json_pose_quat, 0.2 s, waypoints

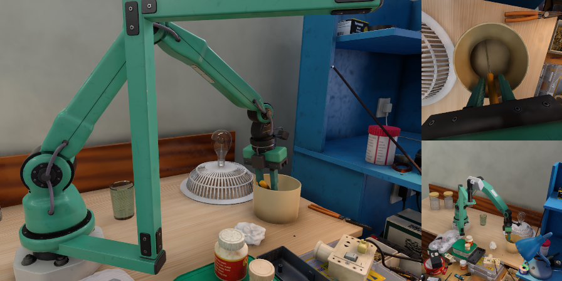R 320 -412 93, 10 -13 -99, -41 -91 8, 30. Camera -397 -440 396, 94 26 -23, 27 -96 0
{"arm": {"position": [0.320, -0.412, 0.093], "rotation": [0.055, 0.974, -0.208, 0.065], "gripper": 0.030}}

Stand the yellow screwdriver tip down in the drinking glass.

{"arm": {"position": [0.320, -0.412, 0.092], "rotation": [0.056, 0.974, -0.208, 0.066], "gripper": 0.022}}
